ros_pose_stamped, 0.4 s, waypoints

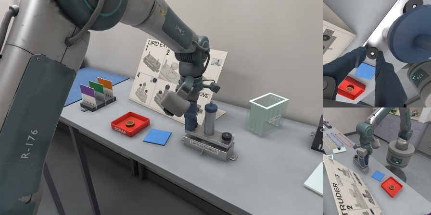R 597 -174 76, 0 0 -100, -100 -4 0, 27. Camera -7 -267 473, 84 26 -47, 28 -96 -4
pose: {position: {x: 0.5973, y: -0.1743, z: 0.0758}, orientation: {x: 0.723, y: -0.691, z: 0.002, w: 0.002}}
gripper: {position: 0.0268}

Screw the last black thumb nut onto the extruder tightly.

pose: {position: {x: 0.6095, y: -0.1648, z: 0.0752}, orientation: {x: 0.309, y: -0.951, z: 0.002, w: 0.000}}
gripper: {position: 0.0190}
